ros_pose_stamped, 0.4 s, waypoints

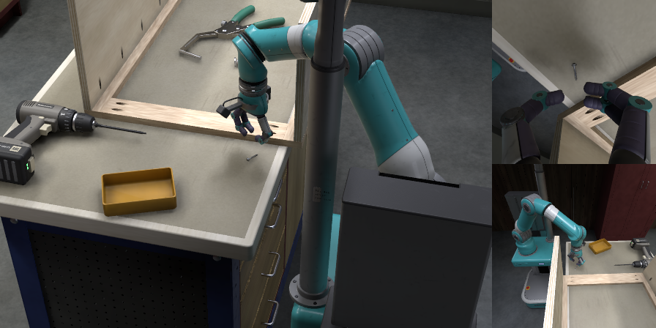R 271 366 59, 0 0 -100, 59 81 0, 21, tips 0 -18 108, 10 17 109, -10 17 109. Camera -1117 17 1137, 75 20 -63, 25 -97 -1
pose: {position: {x: 0.2705, y: 0.3660, z: 0.0593}, orientation: {x: -0.311, y: -0.950, z: 0.000, w: 0.002}}
gripper: {position: 0.0209}
thumb: {thumb_x: 0.0000, thumb_y: -0.0181, thumb_z: 0.1083}
index: {index_x: 0.0097, index_y: 0.0172, index_z: 0.1091}
middle: {middle_x: -0.0097, middle_y: 0.0172, middle_z: 0.1091}

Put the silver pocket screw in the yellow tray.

pose: {position: {x: 0.2734, y: 0.3677, z: -0.0033}, orientation: {x: -0.270, y: -0.963, z: 0.001, w: 0.002}}
thumb: {thumb_x: 0.0000, thumb_y: -0.0179, thumb_z: 0.1075}
index: {index_x: 0.0097, index_y: 0.0169, index_z: 0.1092}
middle: {middle_x: -0.0097, middle_y: 0.0169, middle_z: 0.1092}
